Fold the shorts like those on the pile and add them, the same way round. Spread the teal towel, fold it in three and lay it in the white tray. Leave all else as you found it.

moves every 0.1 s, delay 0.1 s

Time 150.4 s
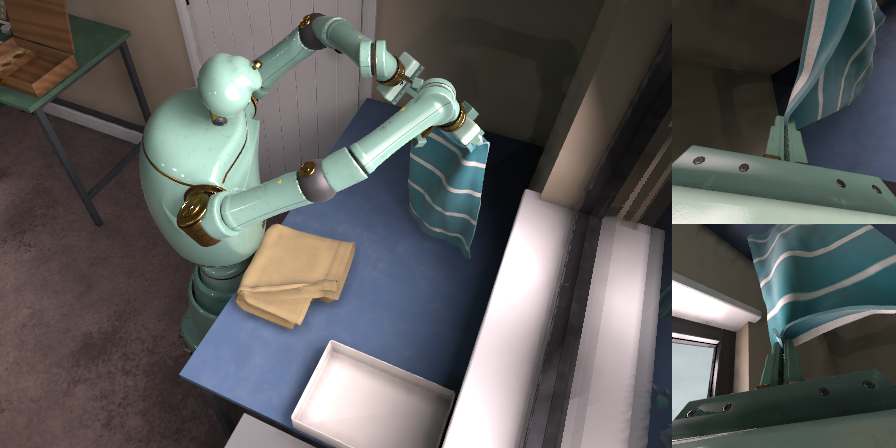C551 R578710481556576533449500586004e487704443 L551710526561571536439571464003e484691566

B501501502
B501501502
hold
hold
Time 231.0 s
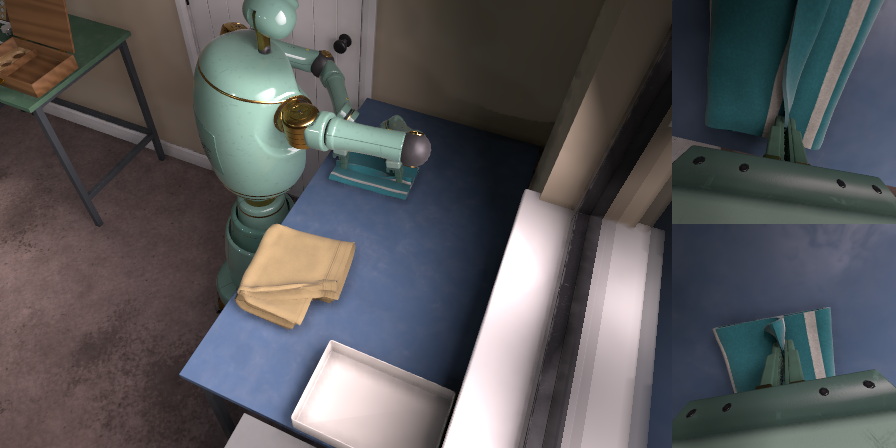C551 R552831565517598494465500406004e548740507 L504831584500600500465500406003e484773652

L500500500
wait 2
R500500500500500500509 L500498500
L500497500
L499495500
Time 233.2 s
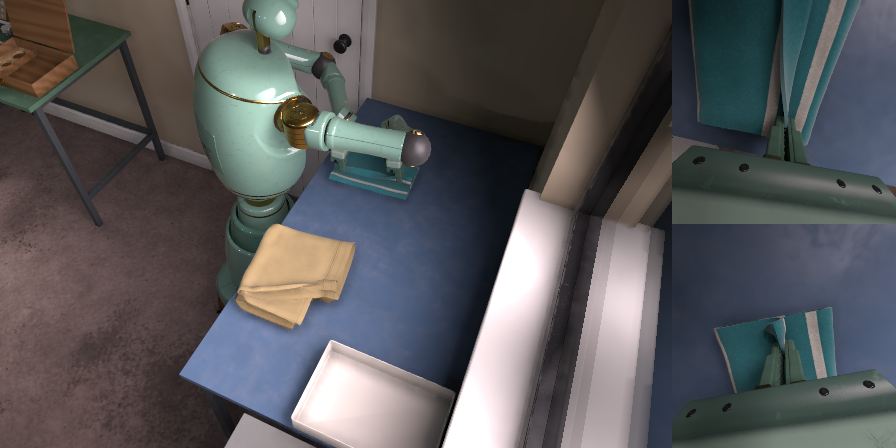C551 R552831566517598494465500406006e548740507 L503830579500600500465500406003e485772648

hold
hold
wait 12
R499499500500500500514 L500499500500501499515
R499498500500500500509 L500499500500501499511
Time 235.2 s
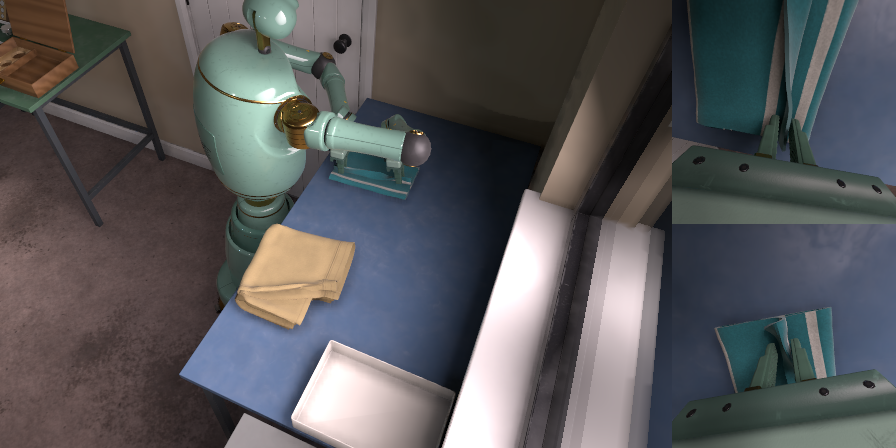C551 R552830566516598494465500406020e548740507 L502830579501600499464500407020e485773649

hold
R499498500500500500520 L500499500500500500519
R499498500 L500498500
R499498500500500500520 L500498500500500500520
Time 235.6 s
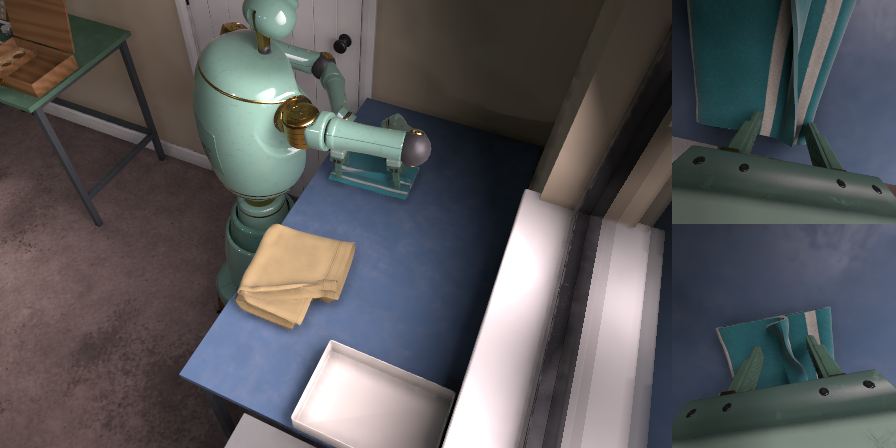C551 R552830566516598493465500406060e548740507 L502830578501600500464500407060e485772648

L499498499
R500498500 L499498499
hold
hold
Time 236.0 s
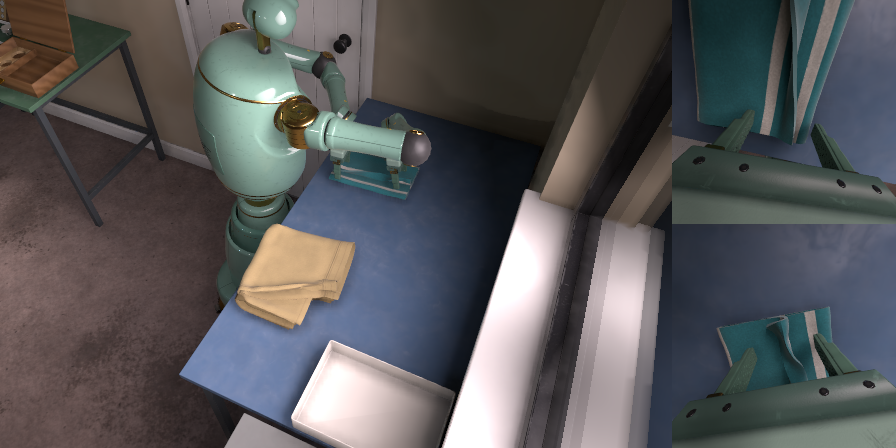C551 R552829566516598493464500407080e548739507 L502829578501600500464500407080e485772648

hold
L501500500
R499500499 L503501500
R499501499499500501500 L505502499
R500501499498500501500 L506502499
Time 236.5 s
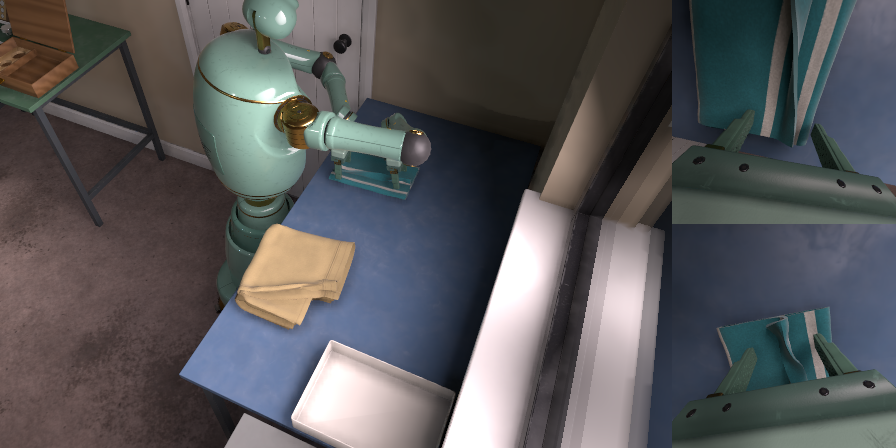C551 R552829565516598493464499407080e548739506 L503830578501600500464500407080e485772648

R500501499498500501500 L507502499
R500501499498499501500 L507502499
R499501499498499501500 L507502499
R499500499497500501500 L507503499500499500500
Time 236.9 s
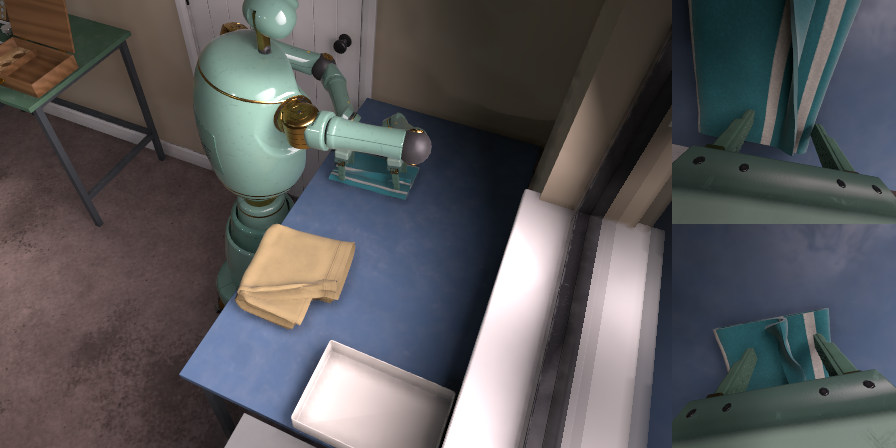C551 R552830565515598490465496406080e548739508 L507831578500600500464500407080e485773647

R500500498 L507503500
R500501499498500500500 L506502500
R500501499 L505502499
R500500499499500501500 L503501499
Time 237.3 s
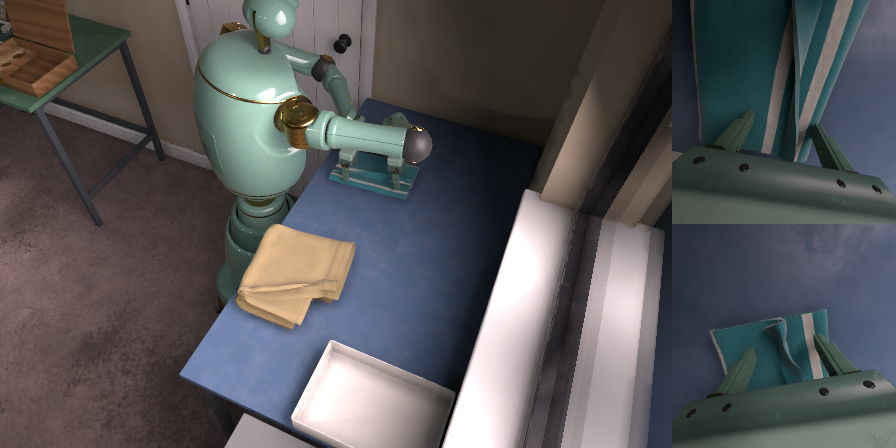C551 R552830565514598487465493407080e549739510 L510832578500600500465500406080e485773646

hold
L500500500
L500500500
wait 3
L500500500
L500501500
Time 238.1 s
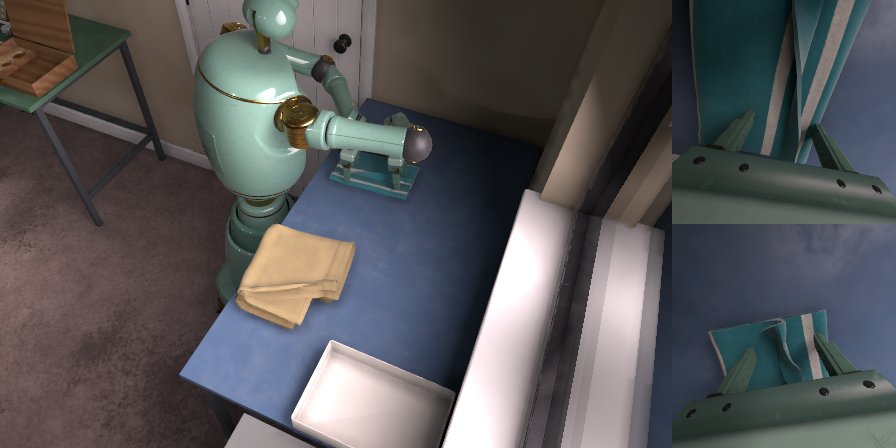C551 R552830564513598486465492407080e549739510 L510832578500600500465500406080e485773645

hold
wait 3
L499501500
hold
L500500500
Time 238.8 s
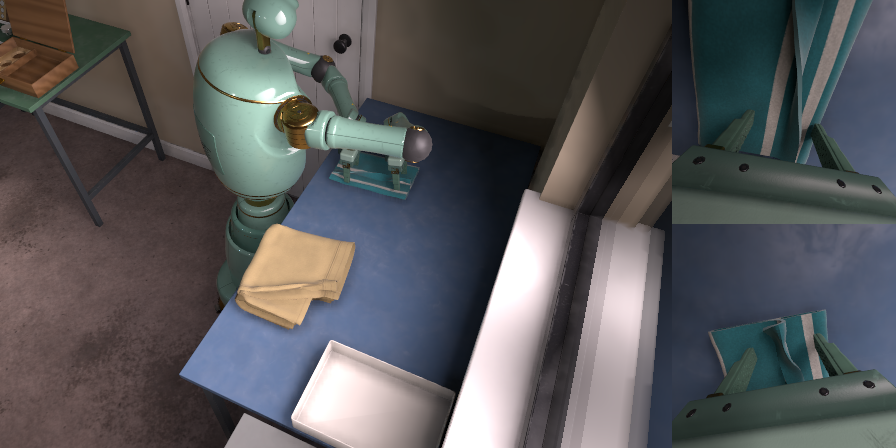C551 R552830564513598486465492407080e549739510 L510833578500600500465500406080e485774645

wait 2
R499500500
R499500499
R498500497 L500501500
R498499495499500500497
R497499494
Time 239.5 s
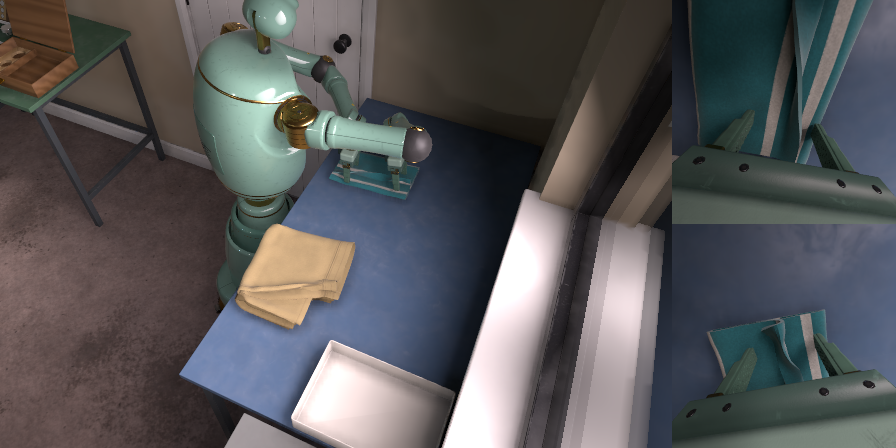C551 R552831564513598486465492407080e548739509 L510833578500600500465500406080e485774645

R497499494
R497500493
R497500492499500500496
R497499492 L499501500
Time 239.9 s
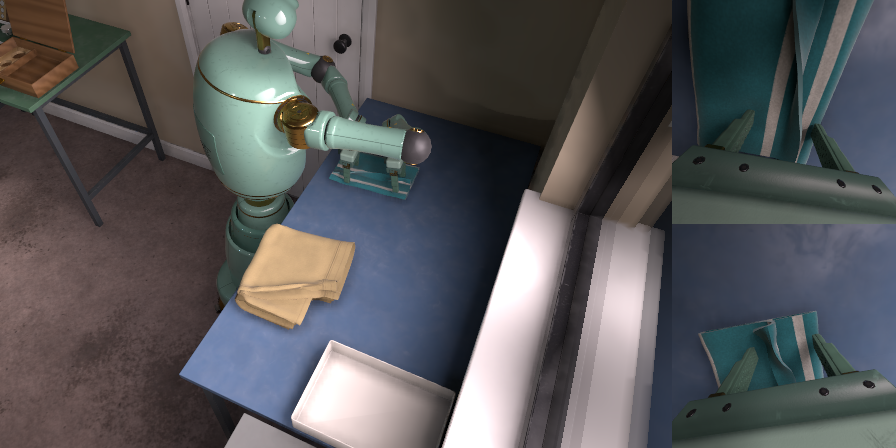C551 R551831561513598486465491407077e548739507 L510833578500600500465500406080e485774645

R497499493
R497500493
R496500493499500500494
R496499493
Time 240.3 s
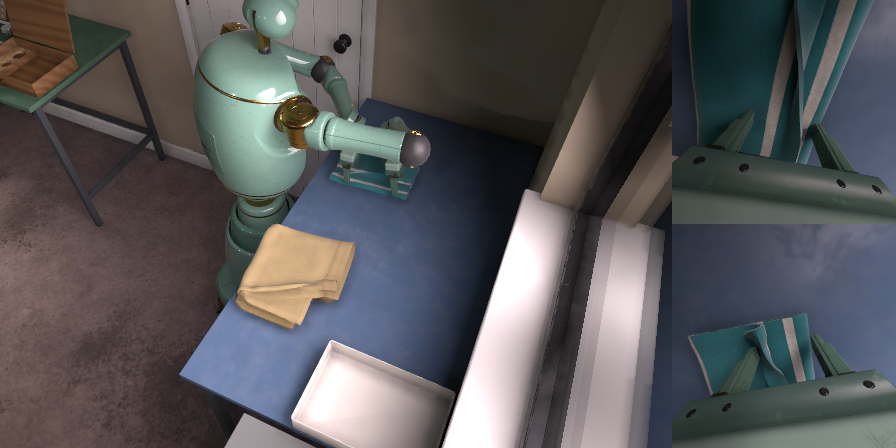C551 R550831558513598485465490407073e547739505 L510833578500600500465500406080e485774645

R497499493500500500495
R497500492500500500500
R497500492500500500496e496503491
R497500493e496504491
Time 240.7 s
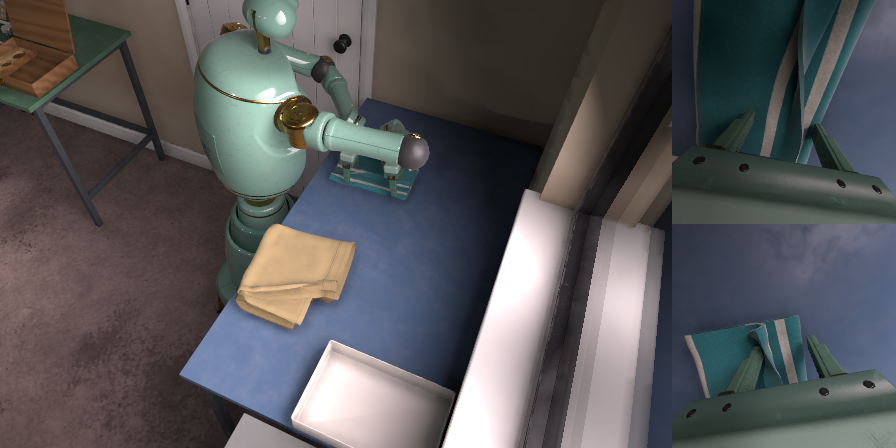C551 R548831554513598484465490407062e546739502 L510833578500600500465500406080e485774645

R496500493500500500496e496504492
R497499493e496503492
R497499493500500500497e496501492
R497499494e497500495
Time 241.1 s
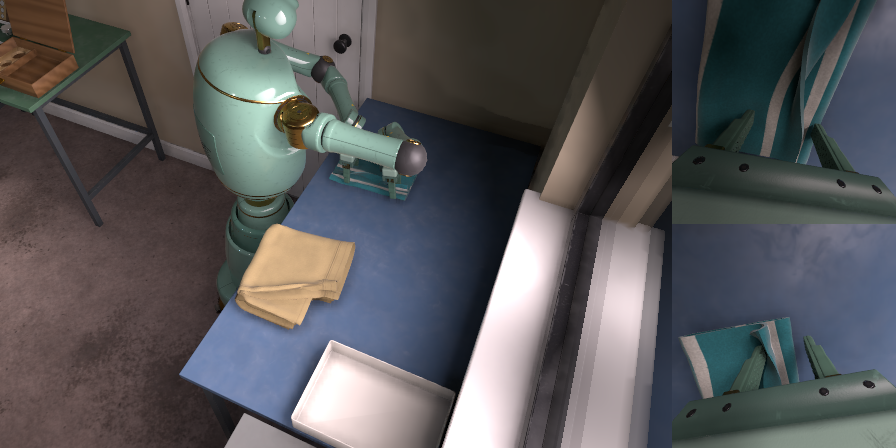C551 R547831551513598484465490407054e544740498 L510833578500600500465500406080e485774645

R498500495e497501494
R499500497 L500501500
R499500498
hold
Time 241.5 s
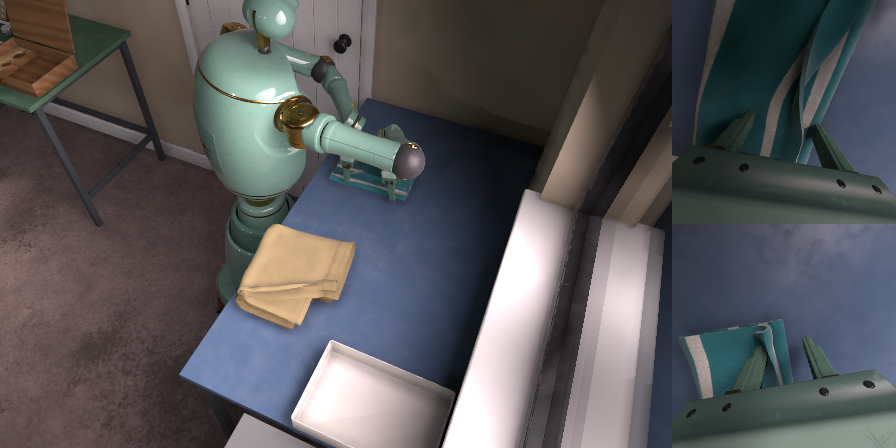C551 R547831549513598485465490407051e543741495 L510833578500600500465500406080e485774645

hold
hold
R500498501
R501498503501500500500
R502498505503500500500
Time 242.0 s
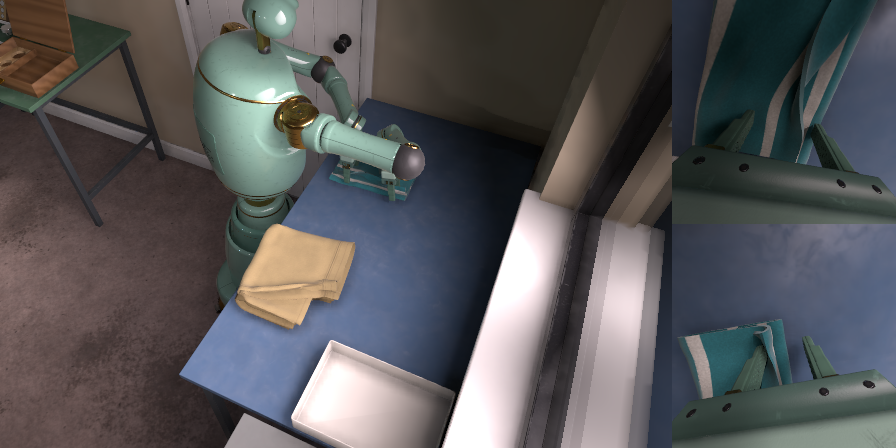C551 R546830549513598484465490407051e543741495 L510833578500600500465500406080e485774645

R503498507504501501503
R504497508505501501500
R504498509505500501505
R504499510505500501500
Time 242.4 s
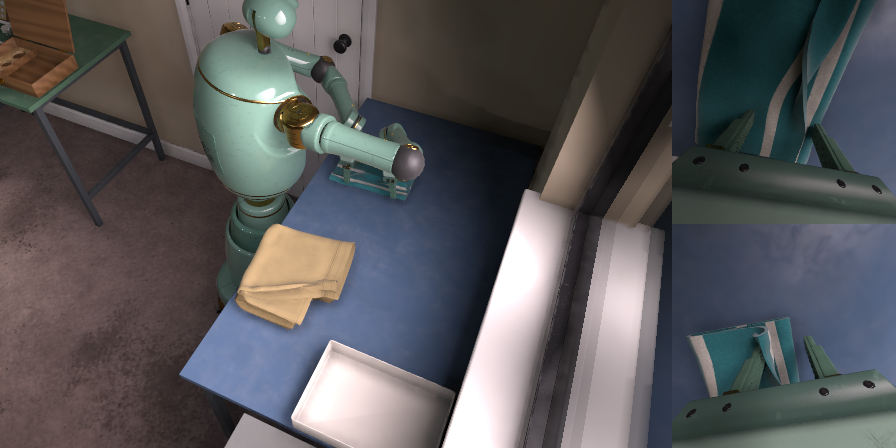C551 R548830552512599490464494407054e542741494 L510833578500600500465500406080e485774645

R503500510505500501500
R503501509505500501500
R503503508505500501500
R502505505
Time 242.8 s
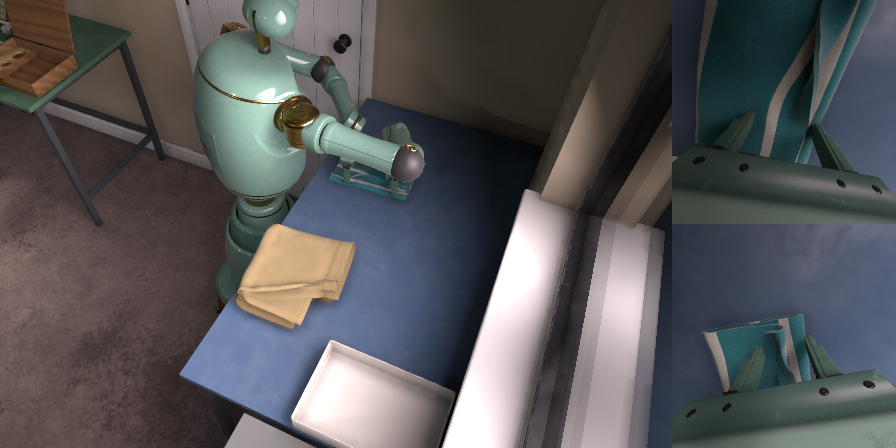C551 R549830556510599497465501406056e542742494 L510833578500600500465500406080e485774645

R500506502
R499505500
R500504500
hold
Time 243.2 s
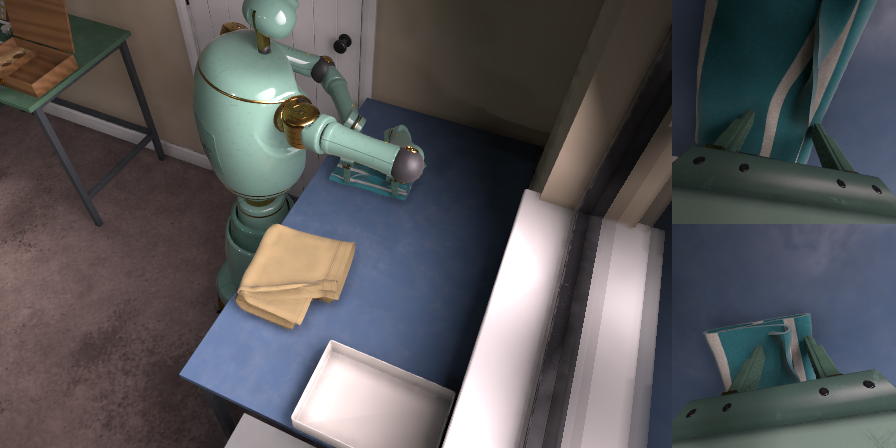C551 R550832557509600499465503407056e542743494 L510833578500600500465500406080e485774645

hold
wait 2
R500501500
hold
R500501500
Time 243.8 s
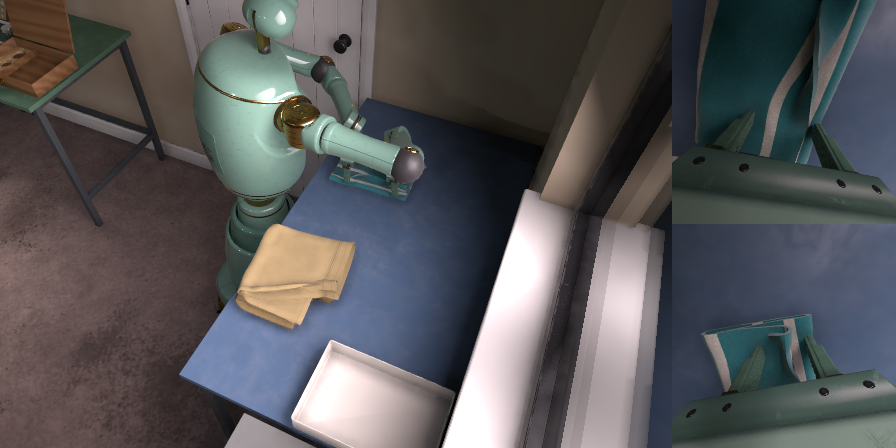C551 R550833557510600499465503407056e542743495 L510833578500600500465500406080e485774645

hold
R500501500
hold
R500501500
hold
R500501500
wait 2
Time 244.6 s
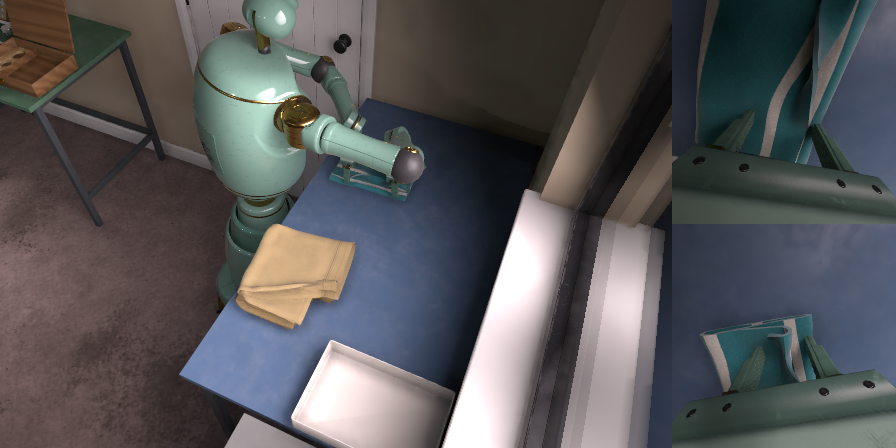C551 R550834557510600500465503407056e542744495 L510833578500600500465500406080e485774645

hold
R500501500500500500506
R501501501
R501501503500500500506
R501500504
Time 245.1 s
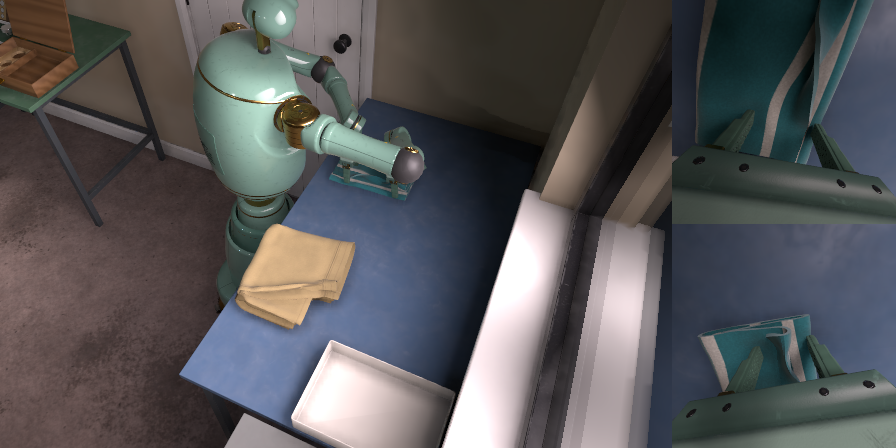C551 R550834558510600500465503407067e542744495 L510833578500600500465500406080e485774645

R501500503500500500506
R501501503
R501501503500500500505
R501500503
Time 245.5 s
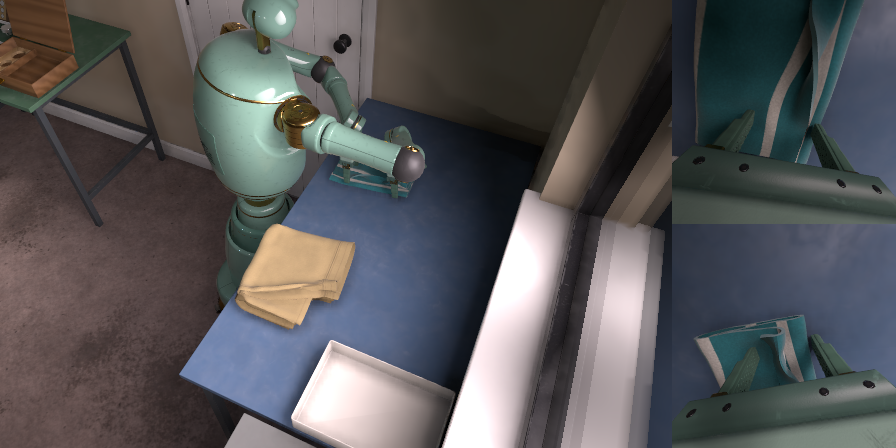C551 R551834559510600500465503407078e543744496 L510833578500600500465500406080e485774645

R501501503500500500506
R501501503
R501500503500500500506
R501501503
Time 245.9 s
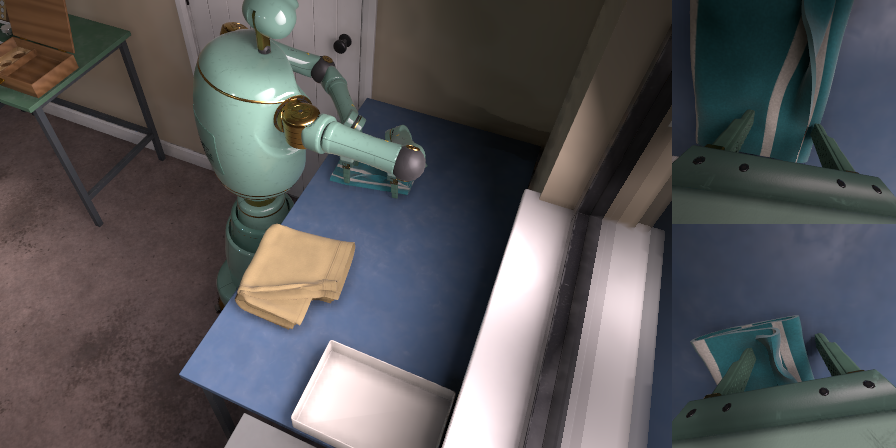C551 R551834560510600500465504407089e544744497 L510833578500600500465500406080e485774645

R501501503499500500505
R501500503
R501501503500500500506
R501501503
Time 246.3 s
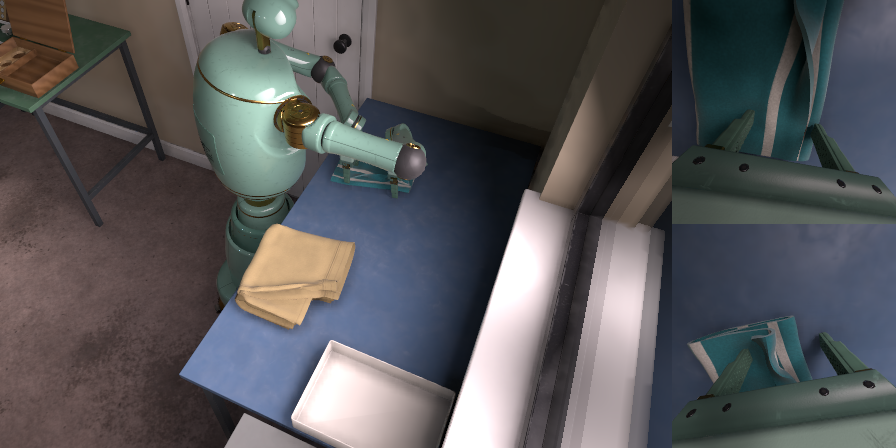C551 R552834561510600500465503407100e544744498 L510833578500600500465500406080e485774645

R501501503
hold
hold
hold
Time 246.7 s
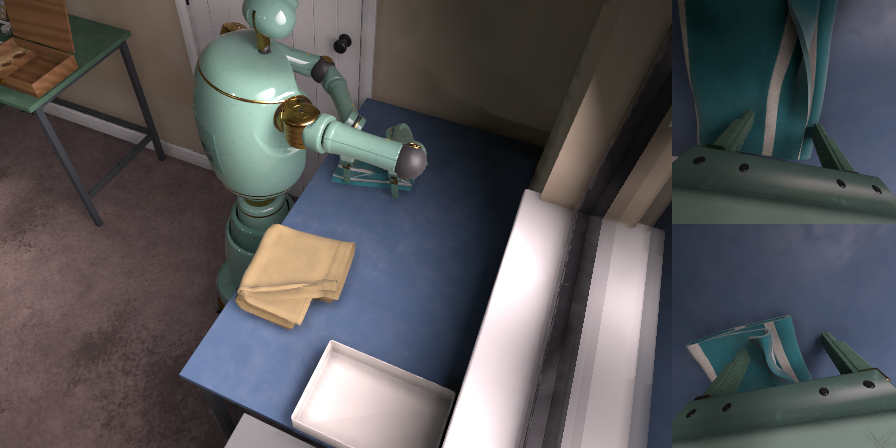C551 R552834562510600500465504407100e545744499 L510833578500600500465500406080e485774645

R499500498499500500500
R498500496498500501500
R497500495
R497500494498500501500
R497500494
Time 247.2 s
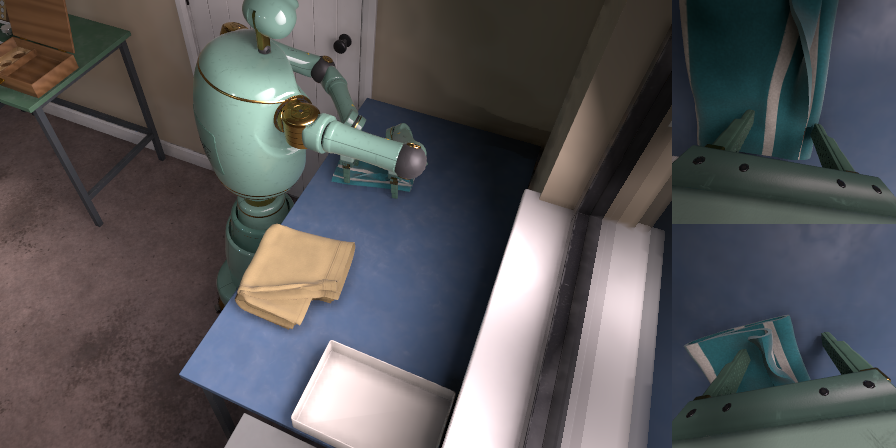C551 R551834561509600499465503406100e544744499 L510833578500600500465500406079e485774645

R497501494498500501500
R497501492
R496500489
R495500488
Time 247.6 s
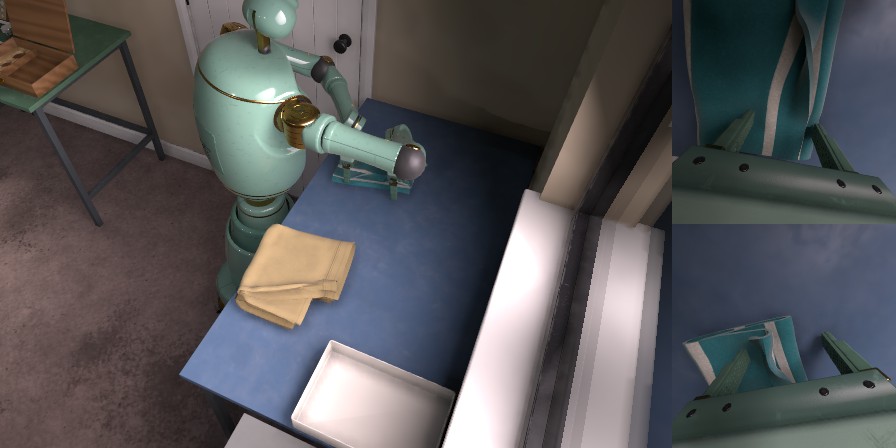C551 R551834559509600498465501406100e544744497 L510833578500600500465500406080e485774645

R495501488
R495501489498500501500
R495500490
R496499493
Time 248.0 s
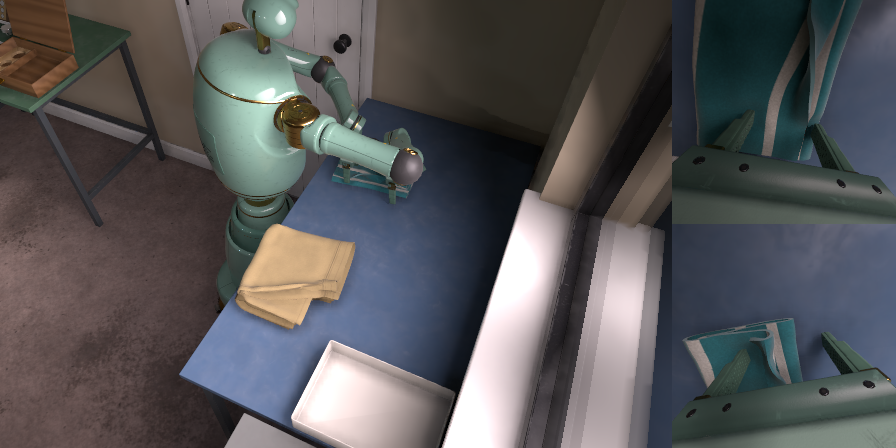C551 R549833554509600497465501406100e542743493 L510833578500600500465500406080e485774645

R498498496
R499497498
R499496499
R499495500
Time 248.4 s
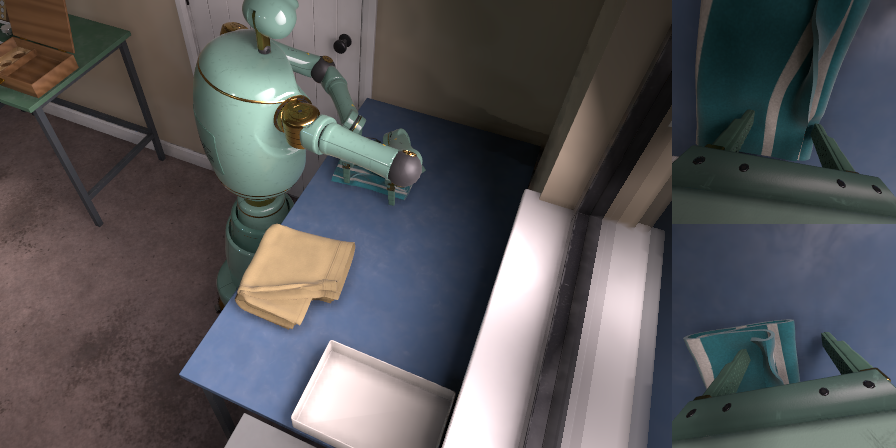C551 R548833553508600497465500406100e540743491 L510833578500600500465500406080e485774645

R499495500
hold
hold
hold
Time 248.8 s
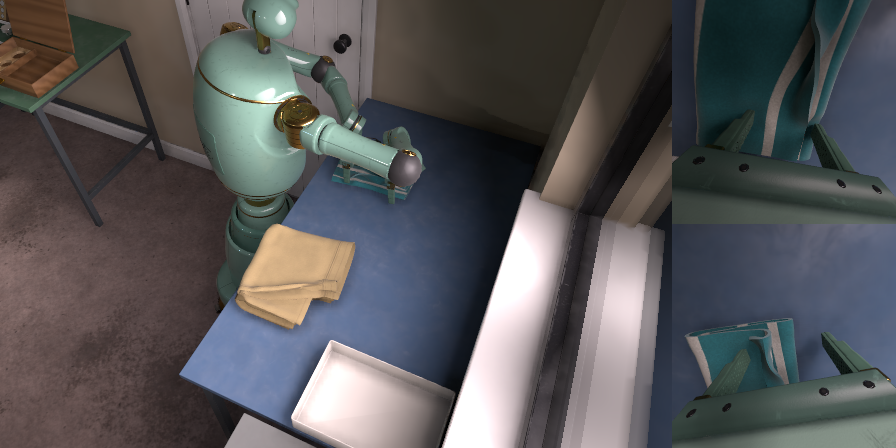C551 R548831553508600496465499406100e540742491 L510833578500600500465500406080e485774645

R500499502500500500497 L499499500
R501499503 L499497500500500501500
R501498506501500501491 L499495500
R500498508502500501489 L499493500
R498498509501500501500 L497495501
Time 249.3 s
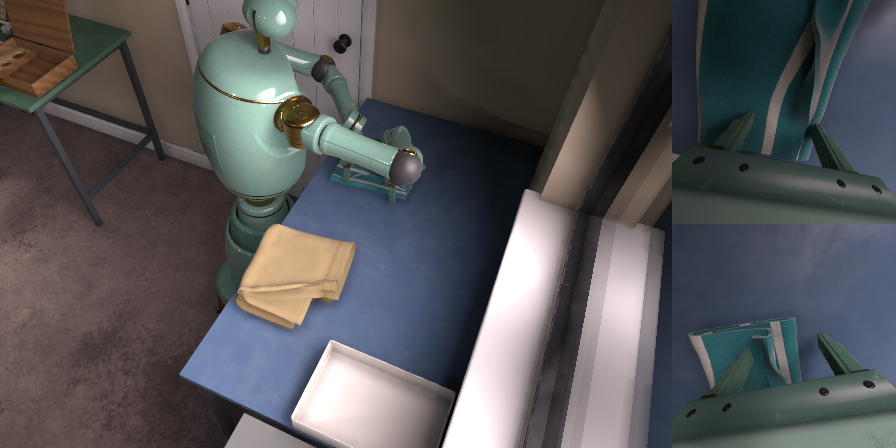C551 R548831554507600497465500406090e541742492 L510832578500600500465500406080e485773645

R496499508501500502497 L496498502
R493500507 L493499503
R490500507501500502496 L491499503
R487499507 L489500504
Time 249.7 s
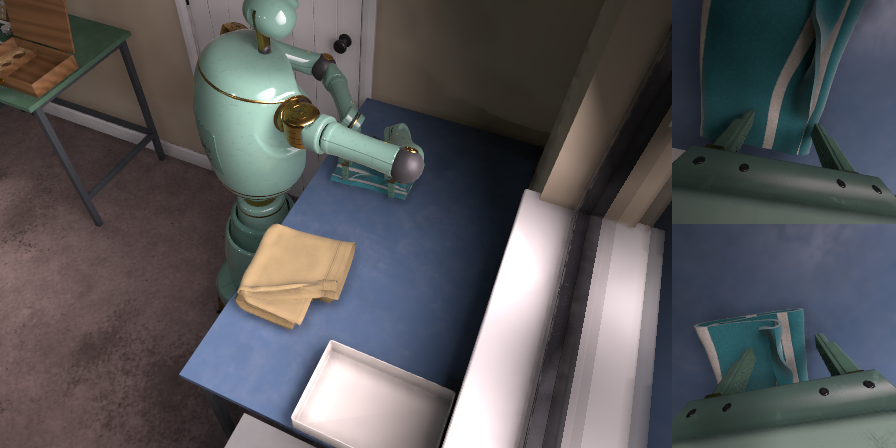C551 R547830557505600498465500406083e542743494 L508831578500600500465500406080e485772646

R486499507501500502497 L488500504
R486500507 L488500504
R486500507501500502496 L489500504
R487499507 L490500503
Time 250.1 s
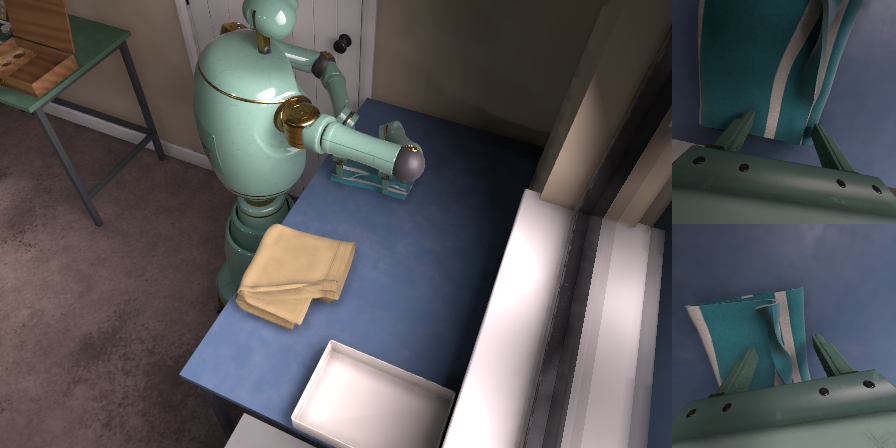C551 R541830560502600499465500406076e543743496 L504831580500600500465500406080e485772649

R490499506500499502496 L492500502
R493501504500500501500 L495503502
R495502503 L497506501
L498506501
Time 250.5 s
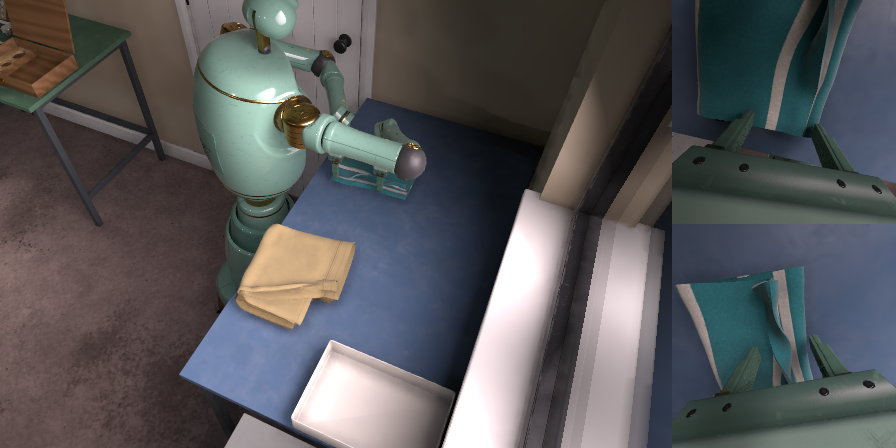C551 R537830563500600500465500406068e544744499 L500831581500600500465500406080e484772651

R499501501 L499504501
hold
hold
hold
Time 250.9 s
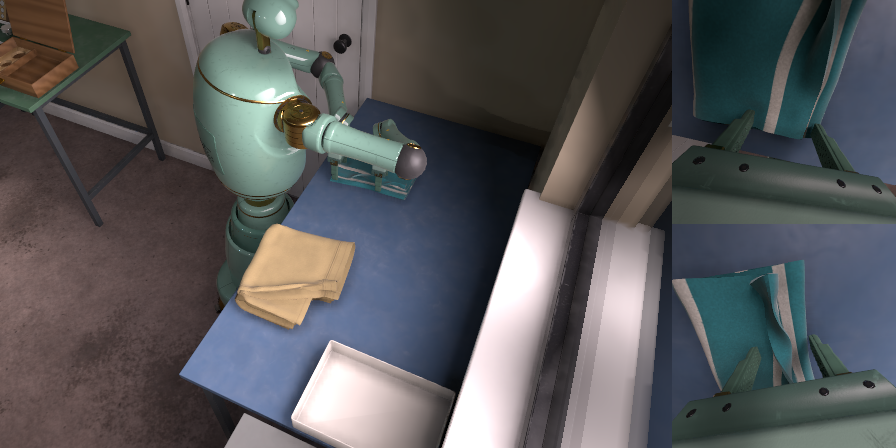C551 R536831563500600500465500406068e545744499 L500833581500600500465500406080e484774651

R499499500500500500486
R499499501500500500474
hold
R499500501500500501492
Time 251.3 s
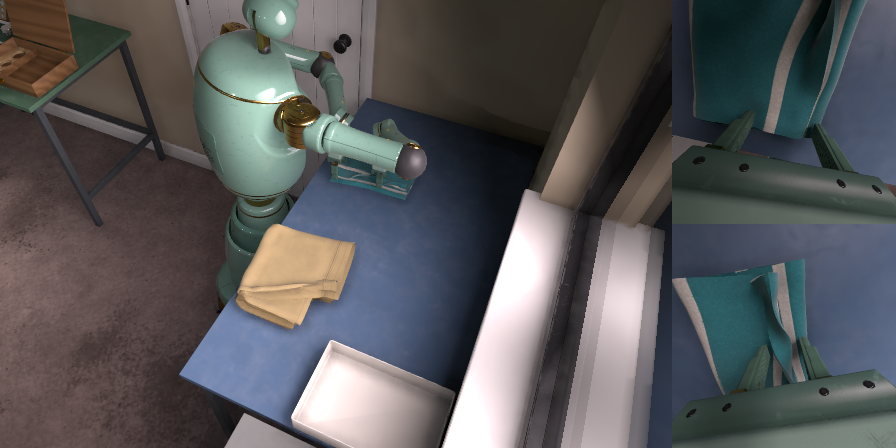C551 R536831564500600500465500406042e545744499 L500833581500600500465500406080e484773651

R499499501
R499498500501500500492
hold
R499498499500500500493
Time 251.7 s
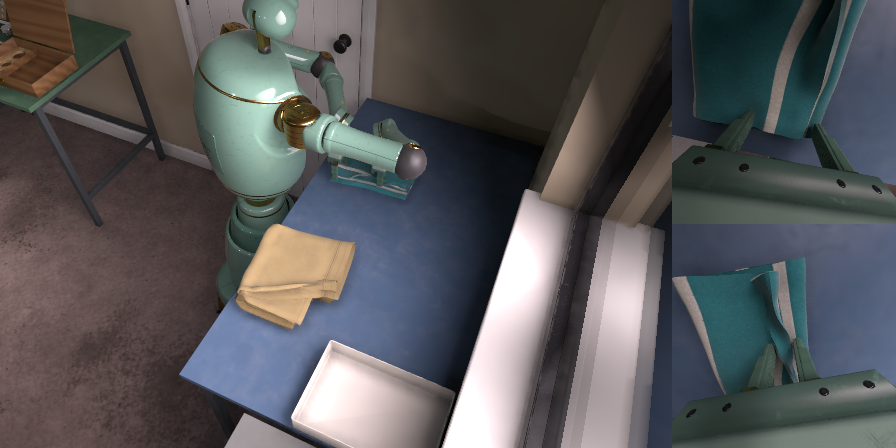C551 R536831564500600501465501406026e545744499 L500833581500600500465500406079e484773651

hold
R499498500500500500494
hold
R500498499
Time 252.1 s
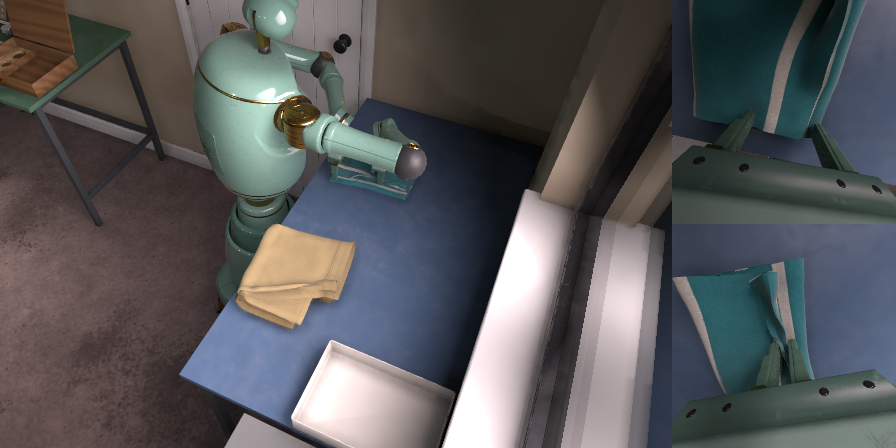C551 R535830564500600501465500406013e544744499 L500833581500600500465500406080e484773651

R500499499500500500497
R499499500
R499499500500500500497
hold
